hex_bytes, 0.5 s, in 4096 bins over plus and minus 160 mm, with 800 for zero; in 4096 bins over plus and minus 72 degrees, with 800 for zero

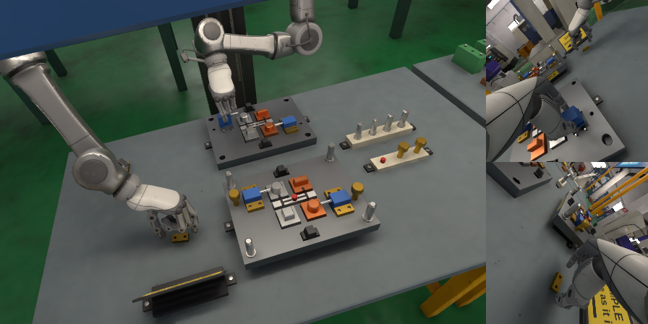R -225 605 344, 5 96 -29, 100 -4 5, 39, tips 12 13 134, 16 89 135, 7 47 80, -11 44 71. L -124 567 711, 1 100 -2, -26 2 97, 12, tips 15 -30 134, 16 -68 135, 7 -49 68, -11 -47 60. Base. Camera 643, -8 74 67, 99 11 0

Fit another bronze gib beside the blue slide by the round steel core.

83D7DC9098107FE80AB628088238008007A78008008008008008008007FA7F78BD7D68237F6FFF800800800800800800800800800800800800800800800
